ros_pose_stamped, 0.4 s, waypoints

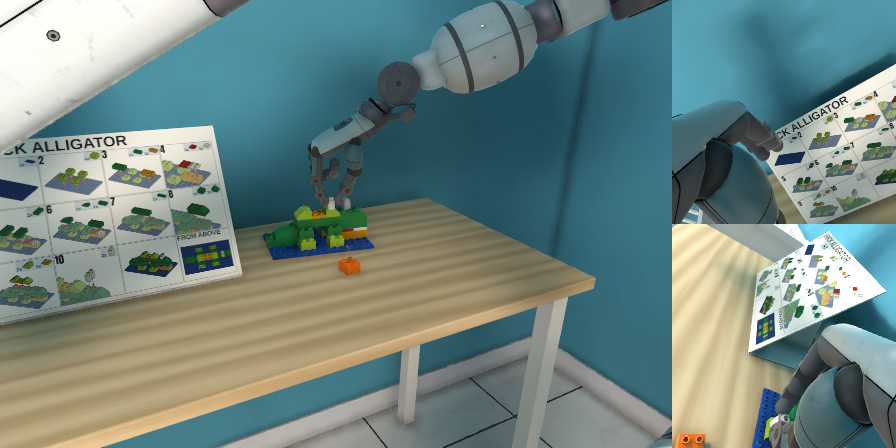R 674 -54 874, 3 5 -100, 42 90 6, 1, tips 21 42 152, 24 71 154, 9 55 79. L 637 451 1132, 0 0 -100, -100 0 0, 119, tips 21 14 152, 30 -130 154, 6 -130 154. Base. Camera -151 461 1199, 78 -50 -37, -53 -85 1
right_pose: {position: {x: 0.6742, y: -0.0537, z: 0.8741}, orientation: {x: 0.217, y: 0.976, z: 0.030, w: 0.011}}
right_gripper: {position: 0.0007}
right_thumb: {thumb_x: 0.0210, thumb_y: 0.0423, thumb_z: 0.1523}
right_index: {index_x: 0.0242, index_y: 0.0714, index_z: 0.1544}
right_middle: {middle_x: 0.0087, middle_y: 0.0555, middle_z: 0.0795}
left_pose: {position: {x: 0.6366, y: 0.4514, z: 1.1322}, orientation: {x: 0.707, y: -0.707, z: 0.001, w: 0.000}}
left_gripper: {position: 0.1190}
left_thumb: {thumb_x: 0.0214, thumb_y: 0.0135, thumb_z: 0.1519}
left_index: {index_x: 0.0299, index_y: -0.1296, index_z: 0.1536}
left_middle: {middle_x: 0.0058, middle_y: -0.1301, middle_z: 0.1545}
base: {forward: 0.0000, left: 0.0000, turn_left: 0.000}

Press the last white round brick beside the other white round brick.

right_pose: {position: {x: 0.7218, y: -0.1259, z: 0.8759}, orientation: {x: 0.141, y: 0.989, z: 0.031, w: 0.003}}
right_gripper: {position: 0.0000}
right_thumb: {thumb_x: 0.0233, thumb_y: 0.0604, thumb_z: 0.1459}
right_index: {index_x: 0.0271, index_y: 0.0534, index_z: 0.1477}
right_middle: {middle_x: 0.0087, middle_y: 0.0555, middle_z: 0.0793}
left_pose: {position: {x: 0.6367, y: 0.4515, z: 1.1323}, orientation: {x: 0.707, y: -0.707, z: 0.002, w: 0.002}}
base: {forward: 0.0001, left: -0.0001, turn_left: 0.000}
